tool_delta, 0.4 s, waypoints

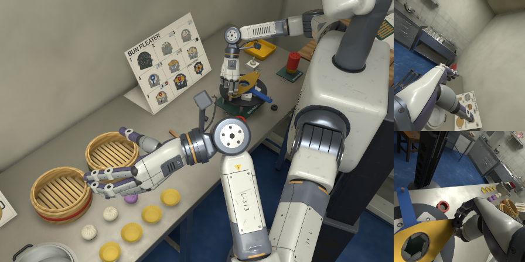R 196 1084 1232, 0 100 1, -6 1 -100, 21, tips 14 28 124, 24 64 125, 6 64 125, -10 40 60, -21 40 54. L -137 553 440, -90 22 37, 37 -4 93, 96, tips 15 12 123, 21 -106 124, 4 -106 125, -13 -107 122, -28 -104 102. Base. Camera 1220, 3 74 67, 100 -4 0

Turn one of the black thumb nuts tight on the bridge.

R500500500500500594485t503515496i499493498m500494498r500501497l500501497 L500500500500500500500 B500500500
